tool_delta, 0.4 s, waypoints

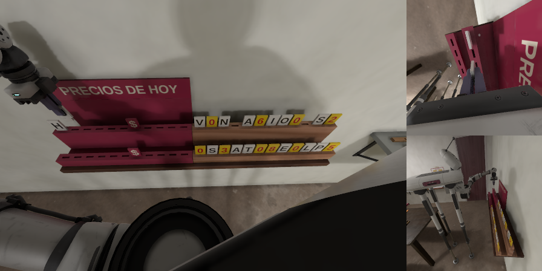R -477 352 378, 2 100 0, -2 0 100, 5. Base. Head -23 52. Camera 1429, 0 79 61, 100 0 0

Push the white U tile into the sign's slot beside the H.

R518501543500501500495 B500500500 E500500
